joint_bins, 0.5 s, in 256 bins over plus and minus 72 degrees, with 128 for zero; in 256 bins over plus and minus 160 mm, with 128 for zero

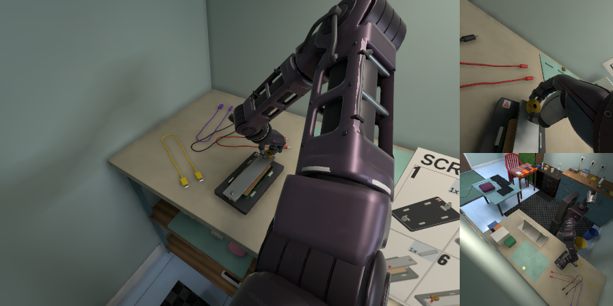R joints -23 122 -24 113 74 -65 147, 292 -523 902, -1 -3 -100, -37 -93 3, 20, tips 8 22 104, 22 53 105, 5 57 106, -9 36 47, -18 35 43. Torso joints 638. Base. Head -53 44. Camera 100 -67 1365, 43 -57 -70, -80 -60 0

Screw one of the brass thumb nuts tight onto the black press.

128 128 128 128 128 128 128 129 129 117 128 127 139 129 128 136 128 128 127 132 128 127 132 128 128 128 128 128 128
